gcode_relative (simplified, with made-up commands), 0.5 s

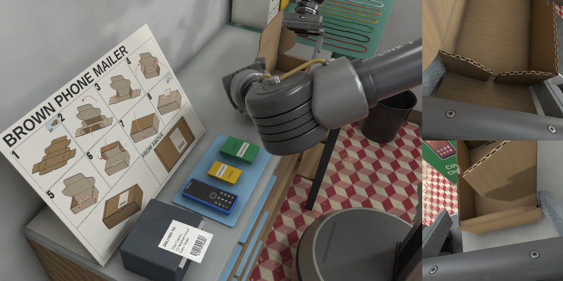R 471 -109 921, -7 78 -62, 99 -3 -15, 110. L 477 75 867, -6 -76 -64, -100 5 3, 105. Base. Camera 281 895 1524, 29 -65 -70, -90 -43 2

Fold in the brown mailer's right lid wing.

T1 G91 G1 X4.5 Y13.2 Z-38.5 A-0.5 B-6.8 C0.1 S110.0
T2 G91 G1 X0.0 Y0.0 Z0.0 A0.0 B0.0 C0.0 S94.9
